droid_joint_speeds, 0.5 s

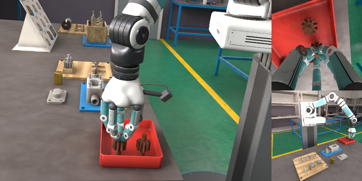R joints -54 56 82 0 42 23, 417 501 63, 0 0 -100, 86 52 0, 6, tips 0 -10 147, 10 -3 147, 7 9 147, -7 9 147, -11 -3 147. Torso joints 715. Camera 346 1198 441, 6 -94 -35, -99 -10 9

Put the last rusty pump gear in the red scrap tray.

[0.00, 0.01, -0.01, 0.00, 0.00, 0.00, 0.93, 0.000, -0.040, 0.021, 0.054, -0.013, 0.033, 0.028, 0.046, 0.034, -0.028, 0.041, 0.030, -0.050, -0.013, 0.030, 0.000]
